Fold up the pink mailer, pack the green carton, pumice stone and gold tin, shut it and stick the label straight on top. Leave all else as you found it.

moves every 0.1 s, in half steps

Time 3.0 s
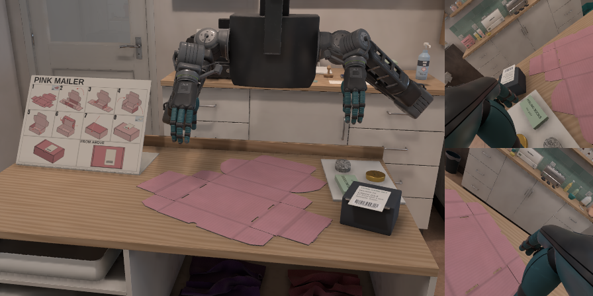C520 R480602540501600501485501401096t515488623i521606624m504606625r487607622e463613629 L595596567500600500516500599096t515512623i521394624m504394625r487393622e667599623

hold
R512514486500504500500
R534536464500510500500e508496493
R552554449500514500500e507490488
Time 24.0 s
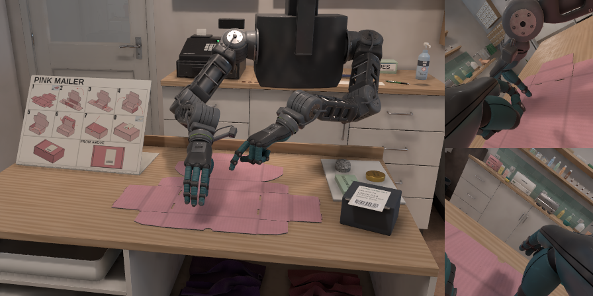C520 R490630495497596472492472404096t515488623i521606624m504606626r487607622e471604619 L522622522477596486582527551000t532422595i528390621m505460564r490463559e616597603

Re469466498
R499502502
hold
hold
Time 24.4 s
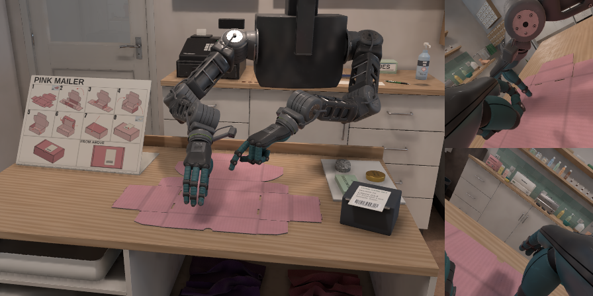C520 R490630495497596472492472404096t515488623i521606624m504606626r487607622e467600619 L522622522477596486582527551000t532422595i528390621m505460564r490463559e616597603

hold
hold
hold
Rt517511503i501507497m500503499r500501500
Rt546537498i502520490m500515497r499508497
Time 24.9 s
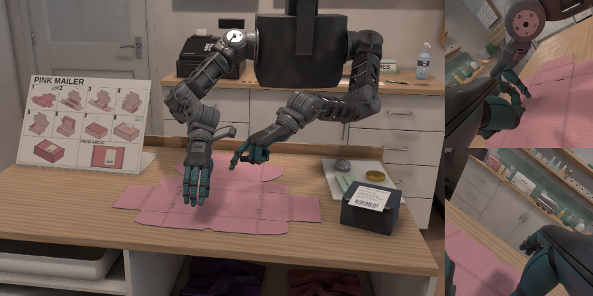C520 R490630495498596472492472404096t527494625i522609623m504608625r487608621e467600619 L522622522477596486582527551000t532422595i528390621m505460564r490463559e616597603

Rt558566480i504529482m500527492r498521491
Rt537585460i505530476m500535484r497525486
Rt496579455m500526484r496525482
Rm500515488r497516487
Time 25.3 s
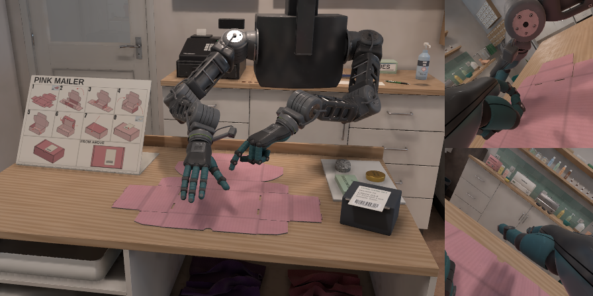C520 R490630495498596472492472404038t571590582i526640602m504646609r483638604e467600619 L522622522477596486582527551000t532422595i528390621m505460564r490463559e616597603

Rt484520489i500503496m500507494r499506495
Rt492506497i500495504m501500500r500499500
Rt499500501i498472512m501480512r501488508
Rt503497502i497453507m501454514r502467513
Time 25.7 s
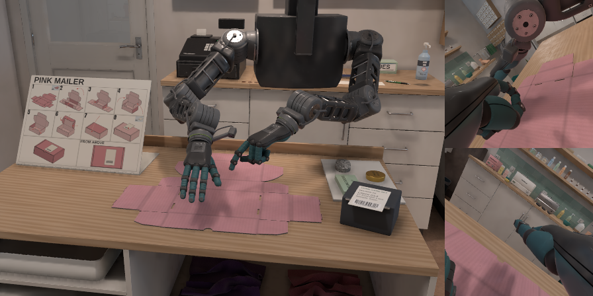C520 R490630495498596472492472404012t560601577i525619614m505636615r484633607e467600619 L522622522477596486582527551000t532422595i528390621m505460564r490463559e616597603

Rt503496503i498452495m500446503r503450507
Rt504496501m500459493r503454496
Rm500481493r501475493
Rt502498501i500497498m500493497
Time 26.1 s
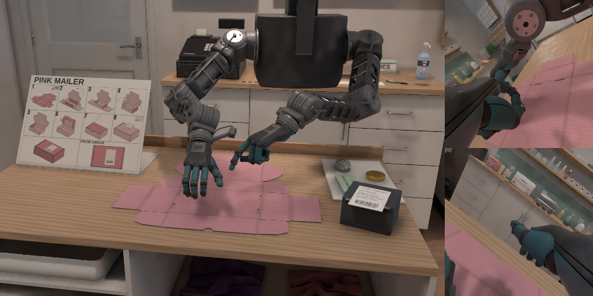C520 R490630495498596472492472404000t564596578i523582606m505586612r487581608e467600619 L522622522477596486582527551000t532422595i528390621m505460564r490463559e616597603

Rr500497498
R499500493i499486492m500485492r501484491 L500508500
R495498460i499493495m500493495r501492494 L500544500e512504500
R489500427t498501500i500495497m500494496r500494496 L500582500499500502500e520506498
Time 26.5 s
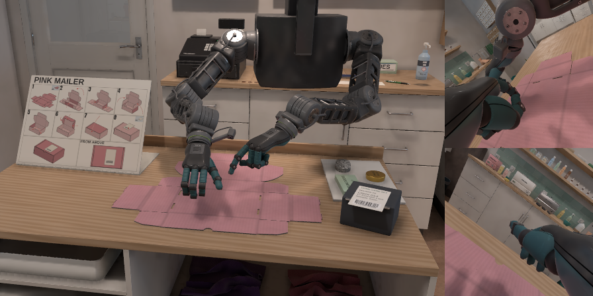C520 R489630490498596473492472404000t564596580i523572600m505575606r487570601e469599617 L521628523477596486582527551000t532422595i528390621m505460564r490463559e616597603

R489512411t497502499i500495497m500495497r500495497 L504588498e517506498
R490530421t495503499m500494496 L504566498e509502500
R494544453t495502499i500495497m500494496r501495497 L502536501500500500500e503500499
R497546482t503498501i500500501m500499500r500499500
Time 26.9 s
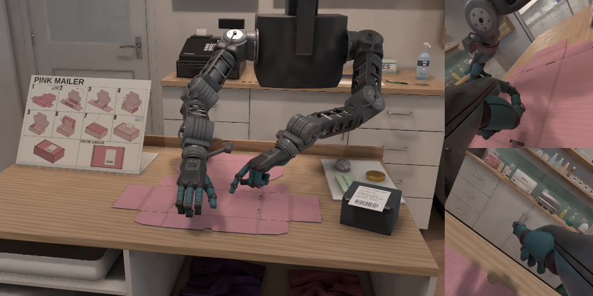C520 R488636477498596473492473404000t559598579i523566597m505569602r488564597e483592604 L522639522477596485582528551000t532422595i528390621m505460564r490463559e619598602

R498534499i500501501r500501500
hold
hold
hold
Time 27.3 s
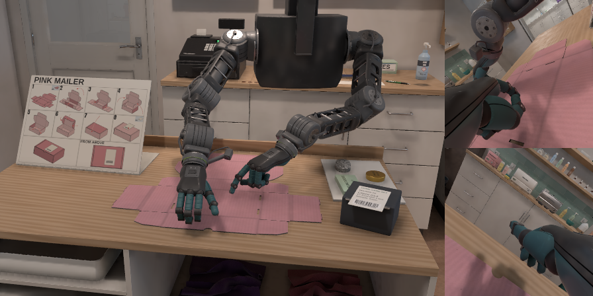C520 R488639477497596472492472404000t564596580i523567598m505569603r487565598e484592604 L522639522477596486582528551000t532422595i528390621m505460564r490463559e619598602

R500522500 L499522502e500500500
R500540500 L499540502e497498501
R500536500 L502536501e497500501
hold
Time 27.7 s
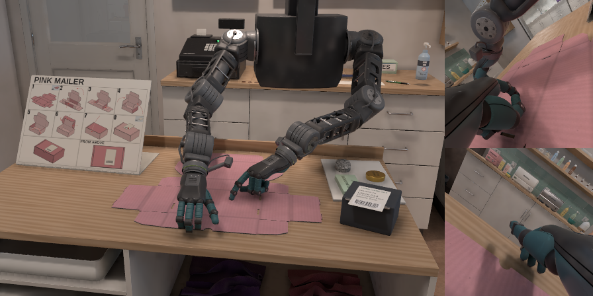C520 R488645477498596473492473404000t564596580i523567598m505570603r487565598e487593603 L522645523476596485582528551000t532422595i528390621m505460564r490463559e618597602

R498500499 Li500501501
Li500502501
Li500501501
hold
L500504500
L502508501
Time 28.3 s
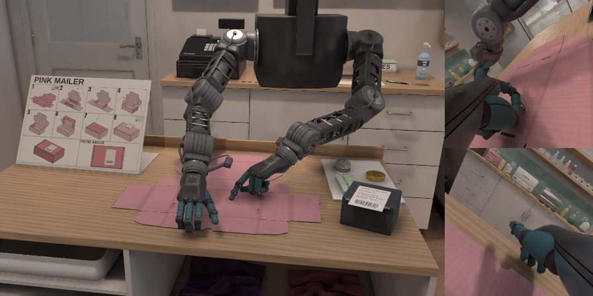C520 R488644477497596473492472404000t564596580i523567598m505570603r487565598e487593603 L522645522476596485582528550000t532422595i529390621m505460564r490463559e619598602

L502514501
L503520502
L503524502
L505526503i500504501
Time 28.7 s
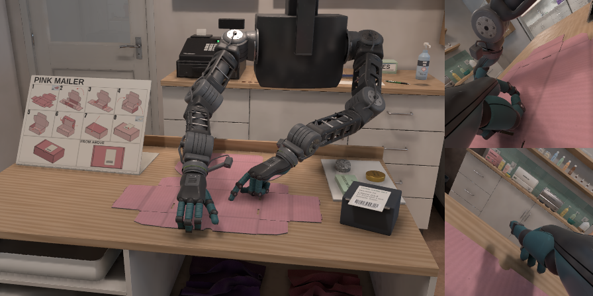C520 R488644477497596472492472404000t564596580i523567598m505570603r487565598e487593603 L522646522475595485581530550000t532422595i529386620m505460564r490463559e619599603

L504528505
L504526505i499507503
Li498510504
Li498511505
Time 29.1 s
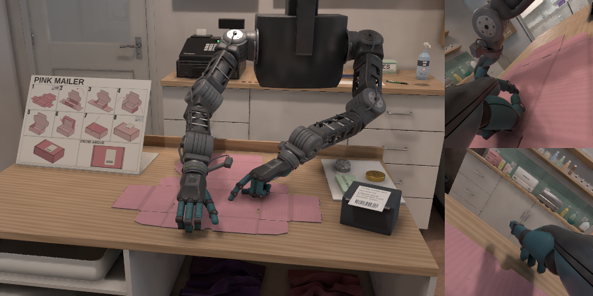C520 R488644477497596472492472404000t564596580i523567598m505570603r487565598e487593603 L523647522473595484581532550000t532421594i530384618m505460564r490463559e620600603

Li497512505
Li497513506
R501502503 L501524505t500501501i497514506
R499504502 L501528505i497515506
R499508502 L502532504i498513505
R499508502 L502536504i498514505
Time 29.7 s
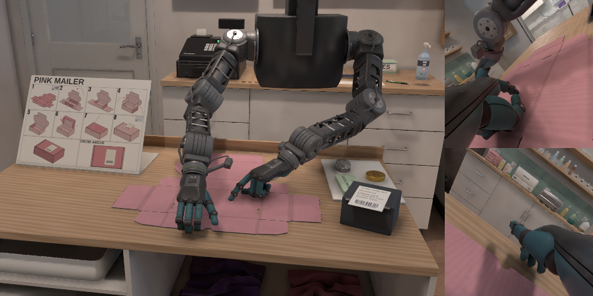C520 R488645477497596472492472404000t564596580i523567598m505570603r487565598e487593603 L522647522472595483580533550000t532422594i530384619m505460564r490463559e620600604

R501508503 L502540504i497515506
R501508503 L503540506t500501500i497516506
R499508502 L503542506t500501501i496517506
R499508502 L503544506i496519506
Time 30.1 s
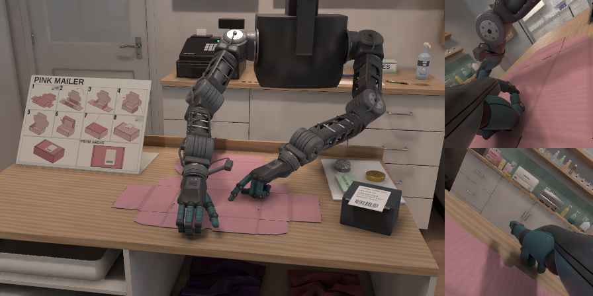C520 R488646477497596472492472404000t564596580i523567598m505570603r487565598e488593603 L522647522471594483580534549000t533421593i530384619m505460564r490463559e620601604

R499508502 Lt500502503
R498508503 Li496520506
R498508503 L505546507t500503503
R498508503 Lt500503503
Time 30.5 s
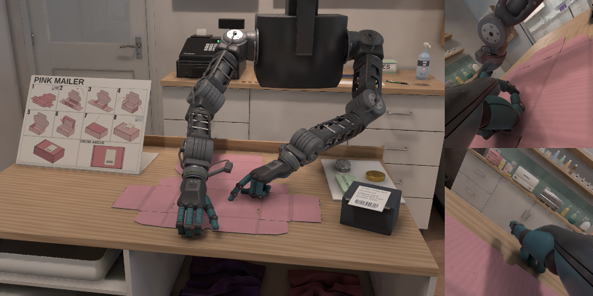C520 R488648477497596472492472404000t564596580i523567598m505569603r487565598e488593603 L522647522470594483580535549000t533421593i530385619m505460564r490463559e620601604

R500502504 L505546507t500503504
Lt500504504i495523507
Rm500501501 Lt500504505i495524507
Li495522507
Li495522507
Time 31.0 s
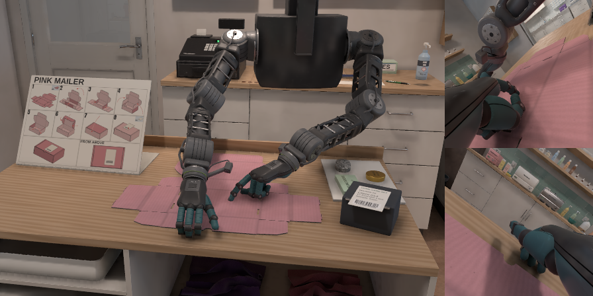C520 R488648477497596472492472404000t564596580i523567598m505570603r487565598e488593603 L522647522469594483580535549000t533421593i530386619m505460564r490463559e620601604

Rm500500501 Lt500504504i495523507
Li495524507
R499504506 Lt501504505i495526507
R500504509 Li495526507
R500506512 Lt501504504i495526507
R502506513 Li495527507
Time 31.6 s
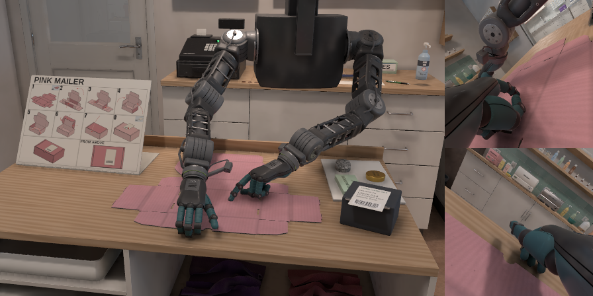C520 R488648477497596472492472404000t564596580i523567598m505570604r487565598e487594604 L522646522469594483580535549000t533423595i529388621m505460564r490463559e620601604

R502506513
R502506513
R502506513
R502506513 Lt500502502i495526506
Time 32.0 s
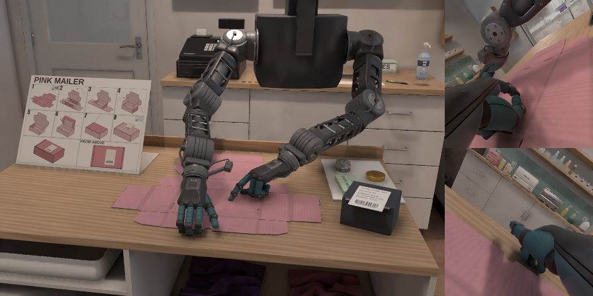C520 R488647478497596472492472404000t564596580i523567598m505571604r487565598e485596605 L521646522469593483580536549000t533423596i529389621m505460564r490463559e620601604

R502506513
R502506513
R502506513m500499500 Lt501502501i495527506
R502506513
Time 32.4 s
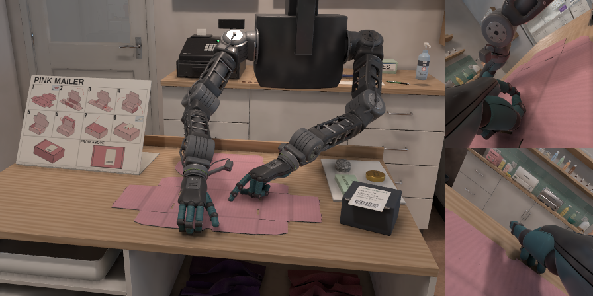C520 R488647480497596472492472404000t564596580i523567598m505571604r487565598e484597607 L521646522469593483580536549000t533423595i529389621m505460564r490463559e620601604

R502506513m500498500 Lt501501501
R502506513 Lt500501501
R502506513
R502506513 Li494528505
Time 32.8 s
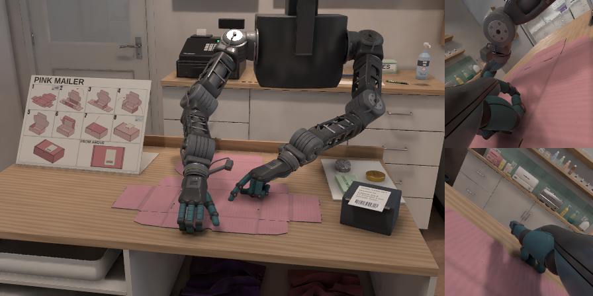C520 R488647481497596472492472404000t564596580i523567598m505570603r487565598e482598608 L521646522469593482580536549000t533423595i529389621m505460564r490463559e620601604

Lt500500501
R502506508
hold
Li495528506
Rm500498499
R502506508
R503506511
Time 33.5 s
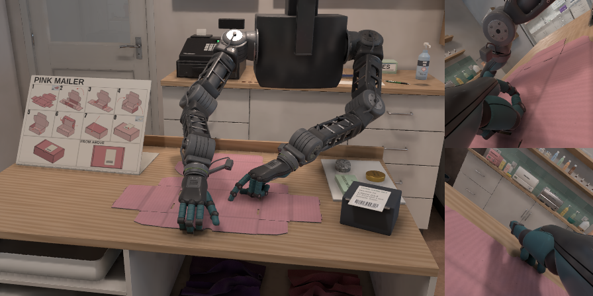C520 R488647481497596472492472404000t564596580i523567598m505571604r487565598e482598608 L521646522469593482580536549000t533422595i528389621m505460564r490463559e620601604

R502506513 Lt500501500
R504506514 L511552509t500500499i496529506
R504506514m501495498
R503506515
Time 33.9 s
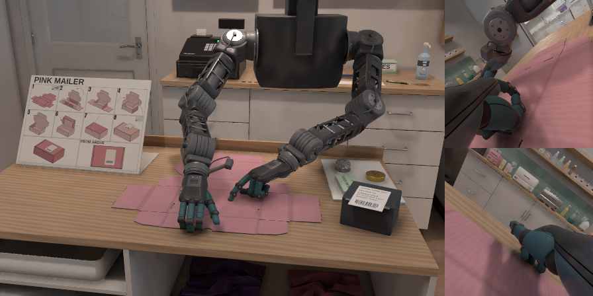C520 R488647482497596472492472404000t564596580i523567598m505573605r487565598e481599609 L521646521469593482580536549000t533422594i529389621m505460564r490463559e620601604

R503506506m500493497 Lt500500501
Rm500492496
Rm500492496
Rm500492496
hold
Li494528506
Rm500492495
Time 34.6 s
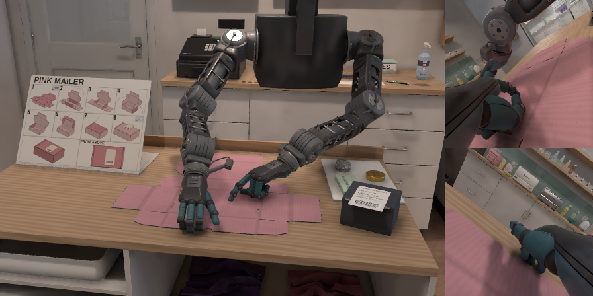C520 R488647482497596472492472404000t564596580i523567598m505572604r487565598e481599609 L521646521468593482579536549000t533422595i529389621m505460564r490463559e620601604

R503508511500502500500
R503506511m500491495 Li495527507
R505500512m500491495 Lt500500499
R505494512m500491494
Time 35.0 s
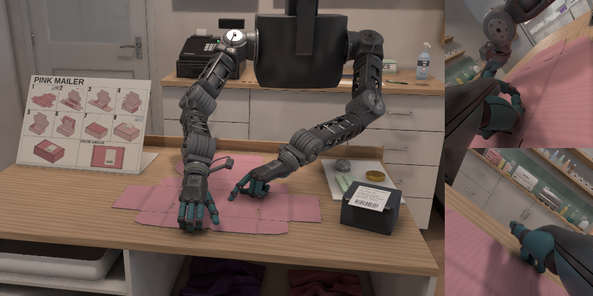C520 R488647482497596472491472404000t564596580i523567598m505572605r487565598e481599609 L521646521468593482580536548000t533422594i529389621m505460564r490463559e620602604

R504490514m500490494 Li494527506
R504488514 Li494526506
R504488516m500490493 Lt500500501
R504486516m500489493
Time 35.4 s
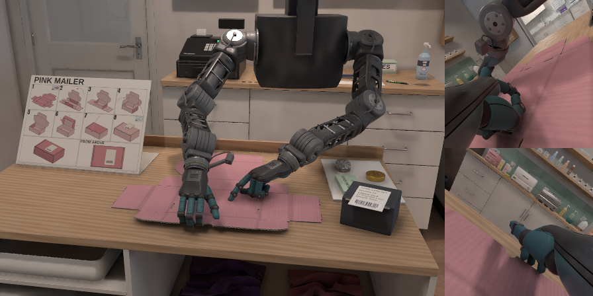C520 R488643482497596472491472404000t564596580i523567598m505572605r487565598e480599610 L521646521468593482580537548000t533422594i529389621m505460564r490463559e620602604

R505484519m500489492
R505486519m500488492
R503494518m500488491
Li494526505
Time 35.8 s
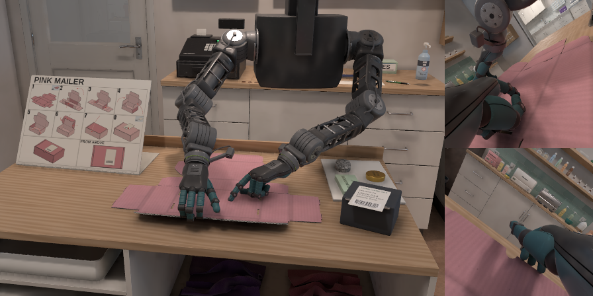C520 R489640483497596472491472404000t564596580i523567598m504572604r487565598e478599611 L521646521468593482580537548000t533422595i529389621m505460564r490463559e620602604

Rm501488491
Rm501488492 Li494527505
Rm501488493 Li494528505
Rm500488493
Rm500488493
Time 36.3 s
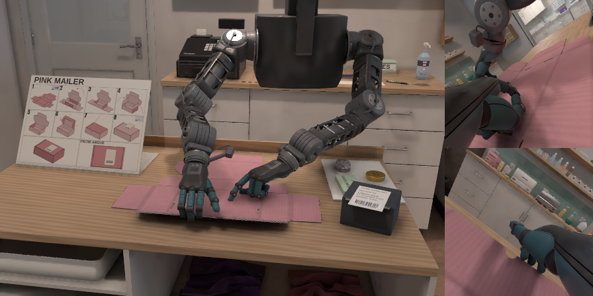C520 R488640483497596472491472404000t564596580i523567598m505571602r487565598e478599611 L521646521468593482580537548000t533422595i529391621m505460564r490463559e620602604

R503504518m500488493
R505496524m501488494 Li494528505
R506492526m501488494
R506494529m500488494
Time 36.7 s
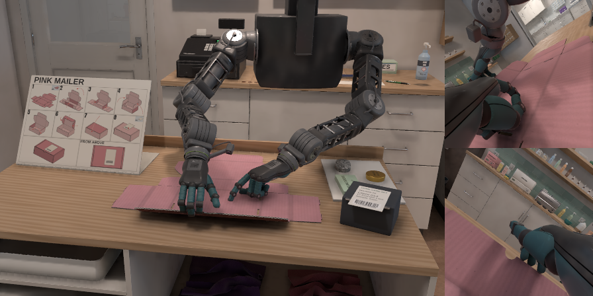C520 R488637484497596472491472404000t564596580i523567598m506569602r487565598e476599612 L521646521468593482580537548000t533422595i529391621m505460564r490463559e620602604

R505498515498500499500 Li494527506
R502502497496500500500m500490495
R497518473493500501500m500492497
R494534455490500501500m500500502 Li495528506
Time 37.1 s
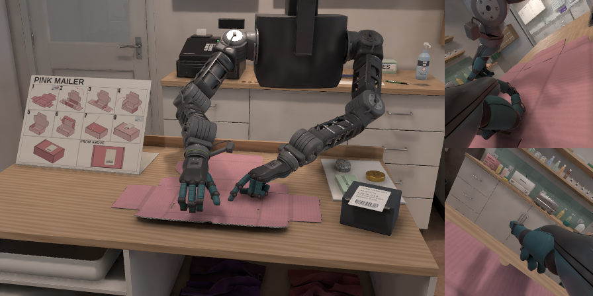C520 R488637483497595470491470405000t564596580i523567598m505559597r487565598e478598611 L521647522468593482580536549000t533421594i527388621m505460564r490463559e620601604

R496546459491500500500m500508505
R499554481m500509505 Li496530506
R501548510m500507503 Lt500501500
R502534524 Li496530506
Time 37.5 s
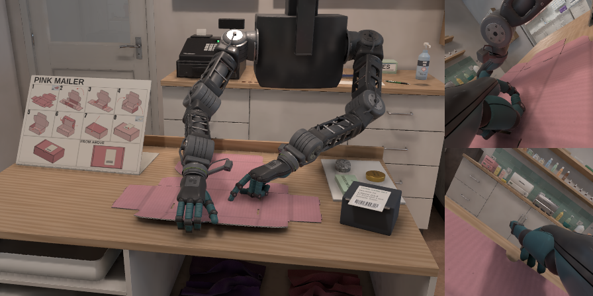C520 R488646477498594466491466406000t564596580i523567598m505568603r487565598e485597607 L521647522468593482580536549000t533421594i528389621m505460564r490463559e620601604

R504518532
R505508535
R505498535 Lt500501501
R505492531
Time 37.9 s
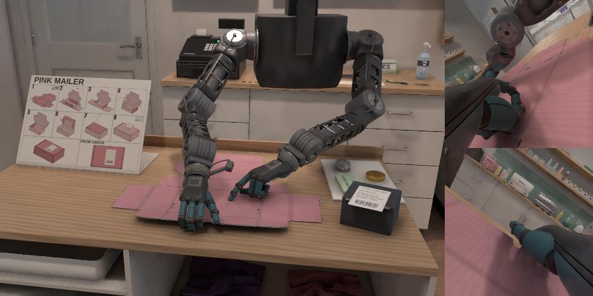C520 R489647483497594466491466406000t564596580i523568598m505570603r487565598e480603613 L521647522468593482579536549000t533422594i529389621m505460564r490463559e620601604

R503484527
R498474529500502500500
R495468534e464500523
R492464542502504501500r500499500 Li495529506
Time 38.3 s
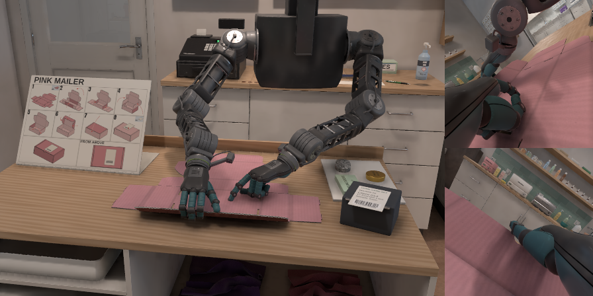C520 R488642488497594466490466407000t564596580i523569599m505570603r487566598e474604617 L521647522468593482579536549000t533422594i529389621m505460564r490463559e620601604

R493464549502504501500
R493468556500504500500i499498499r500498499 Lt500500501
R491480564498504499500i499497498
R491492568500504500500r500497498 Li495528506
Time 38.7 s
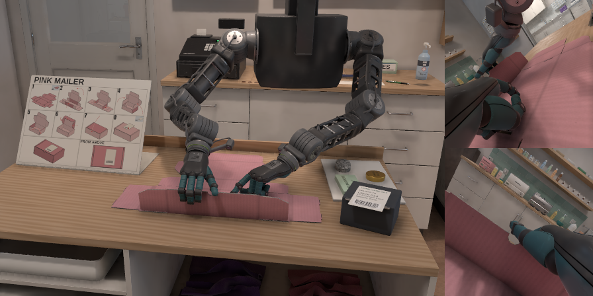C520 R487636497496594466488466407000t564596580i522568598m505570603r487567600e466605625 L521646522469593482579536549000t533422595i529389621m505460564r490463559e620601604

R495508569
R499520566r500497498
R502530557500502500500i501499499r500496497
R504534546
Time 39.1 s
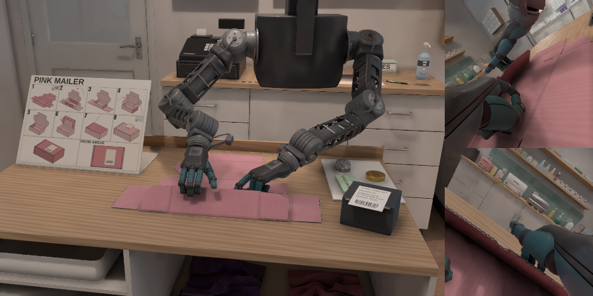C520 R486638508495594466487465407000t564596580i522566597m505570603r487566599e460608634 L521646522468593482579536549000t533422595i529389621m505460564r490463559e620601604

R505534535i500501501
R504536532i500500501r501494497
R504538532 Li494527506
R505536528m500497499r501492497
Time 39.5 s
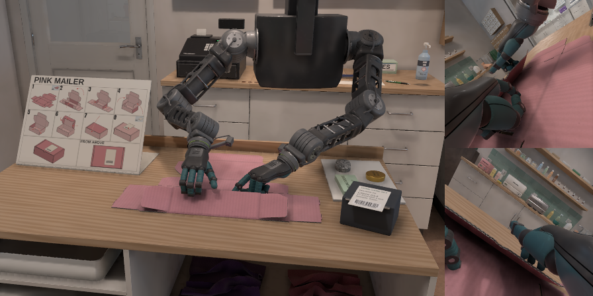C520 R486639510495593464487464408000t564596580i523569598m505573604r488569599e459609637 L521646521468593482580536548000t533422595i530391621m505460564r490463559e620601604

R504522516503502499500i500497500m499496499r500491497 Li493526506
R502506501498502499500m499495499r500490496
R497492477m500495499r500490496
R493484457498502499500 Li494527506
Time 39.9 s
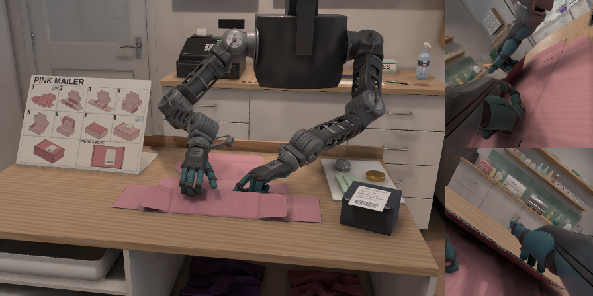C520 R486638509495593464487463408000t564596580i523567598m504569603r488563597e460609635 L521647522468593482579536548000t533422595i528389621m505460564r490463559e620602604

R491486447m501500500 Lt500501500
R492496449i500501500m500502500r500499500
R496506463r500500501
R497508473r500501502e515490474 Li496529506
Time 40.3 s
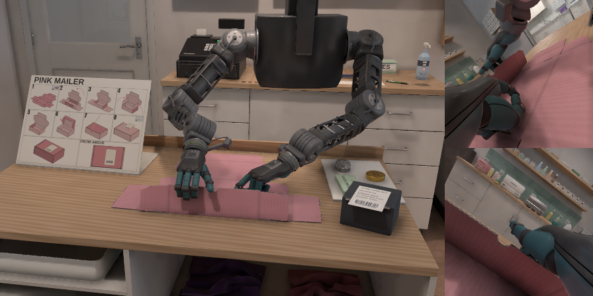C520 R485636498495593463487463408000t564596580i523567598m505569603r488559595e465607627 L521647522468593482580536548000t533422594i528388621m505460564r490463559e620601604

R498508480r500502502 Lt500500501
R497506485r499503502
R500504488r499503501 L511552509i495530506
R498500487r500503501
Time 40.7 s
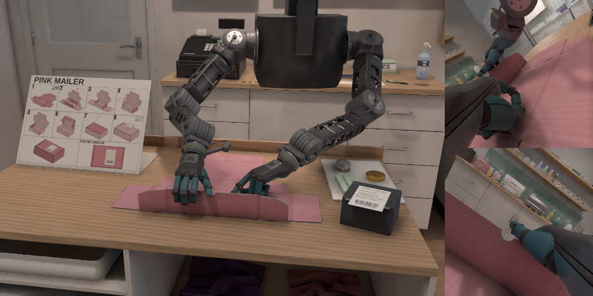C520 R484637494495593463487463408000t564596580i523567598m505570603r487562598e468605623 L521646522468593482579536549000t533422594i529389621m505460564r490463559e620601604

R496484479
R496466470 Li496530506
R499450474
R498444487
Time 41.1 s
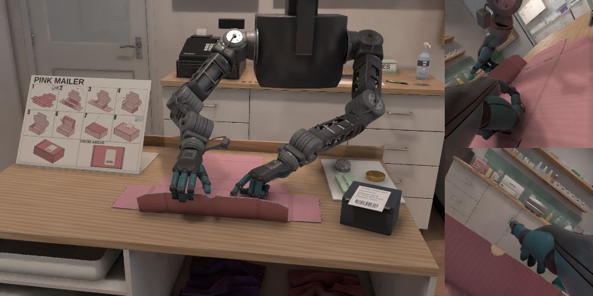C520 R483631488495593463487463408000t564596580i523567598m505570603r488565598e470602618 L521646522468593482579537549000t533422595i529389621m505460564r490463559e620602604

R500460500 Li495531506
R500482504
hold
hold
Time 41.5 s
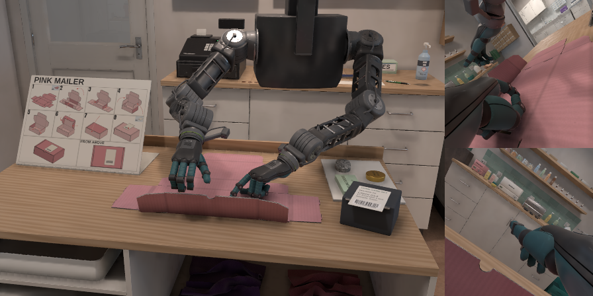C520 R483625487495593463487463408000t564596580i523567598m505570603r488565598e470600617 L521646522468593482579537549000t533422595i529389621m505460564r490463559e620602604

hold
Li495532505
hold
R501506505
R502508508
hold
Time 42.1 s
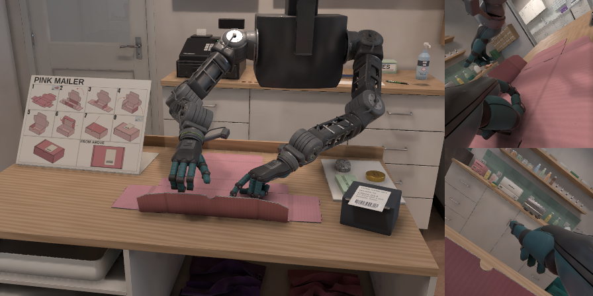C520 R483625488495593463487463408000t564596580i523567598m505570603r488565598e470600617 L521646522468593482579537549000t533422595i528390621m505460564r490463559e620601604

hold
R501504505 Li496531506
hold
R503504506 Li496530506
R512486523508500498500 L503532506507498483500e479478493
R527462545520500498500 L490502501506498490500e482464483
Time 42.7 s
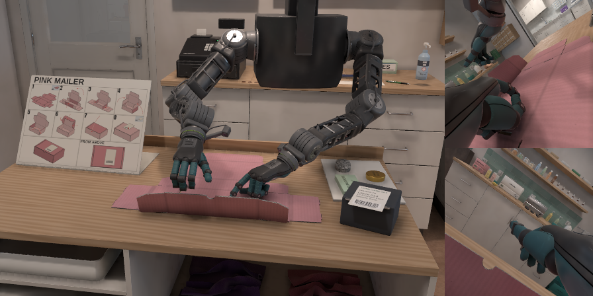C520 R484625489495593465487464407000t564596580i523567598m505570603r488565598e469600618 L521646522468593482579537549000t533422595i529390621m505460564r490463559e620601604

R538452570524502498500 L487482499505498491500e485454478
R542464584523502497500 L489468499503500490500i497525504e492454477
R539482593518504497500 L511450497504504489500i499514501e514444471
R538494595513504498500 L533430491505508487500e535428463
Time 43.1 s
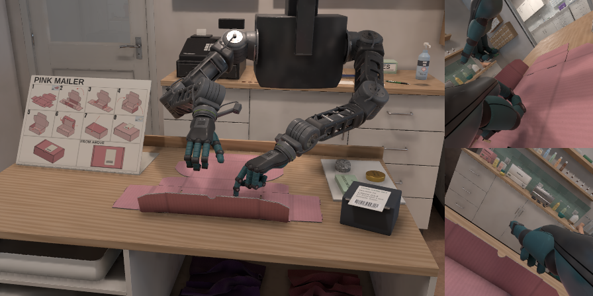C520 R491617505497598478484478404000t564596580i523568598m505570603r488565598e464599621 L519640522471594483580533549000t533423596i525416627m505460564r490463559e621593599

R536496594510506499500 L561426482506514485500i503482497e547426462
R537498592510506499500 L583442476506520481500i503478496e542442475
R535498596511506497500 L594454476509524480500i503481496e530458485
R535498596511506497500 L594458476509526480500i502490497e516462488
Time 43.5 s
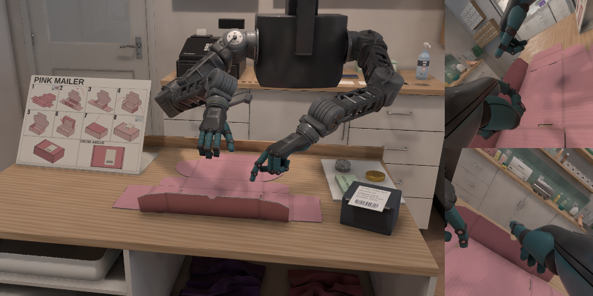C520 R499616527497599485480485403000t564596580i523568598m505570603r488565598e458601630 L537627517483598491590519538000t533422595i528394623m505460564r490463559e629581594

R530498581510504499500 L594458476509526480500i501495498
R523498564507504499500 L595456474507524479500
R515500538505502499500 L583462476507520483500
L563472483505516487500
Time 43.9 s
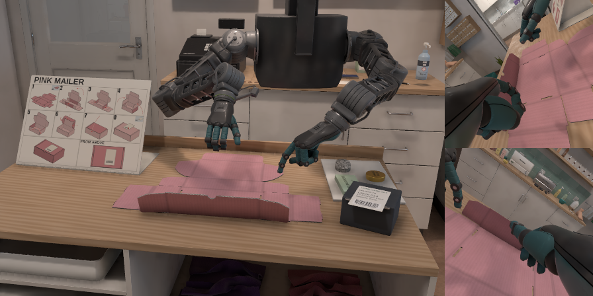C520 R503615538498599489477489403000t564596580i523568598m505570603r488565598e455601634 L556619512494600498597506524000t533422595i529390621m505460564r490463559e630573592

R501502503 L534486492504510493500
L515494497
L504500500501500498500
hold
